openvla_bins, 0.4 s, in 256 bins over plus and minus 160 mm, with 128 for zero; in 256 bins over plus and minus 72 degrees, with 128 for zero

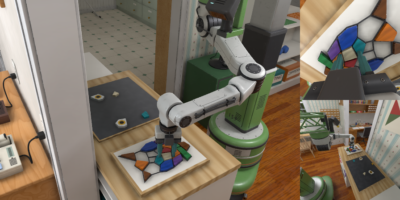R 64 207 1099, -3 83 55, -100 1 -6, 43. Base. Camera 818, 3 -84 -55

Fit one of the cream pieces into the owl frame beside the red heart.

128 124 125 128 128 128 145 128 128 128
